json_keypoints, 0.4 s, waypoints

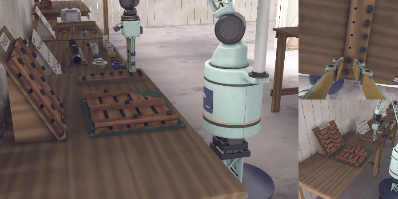R 470 -245 76, 0 0 -100, 0 -100 0, 35. Base. Camera 857 1799 613, -22 -92 -33, -97 23 -1
{"arm": {"points": [469.9, -245.0, 195.9, 470.1, -217.3, 76.0, 470.0, -271.8, 75.8]}, "base": [0.0, 0.0, 0.000]}

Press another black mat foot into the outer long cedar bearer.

{"arm": {"points": [470.0, -244.5, 182.7, 470.1, -217.1, 62.7, 470.0, -271.6, 62.6]}, "base": [-0.1, -0.1, 0.000]}
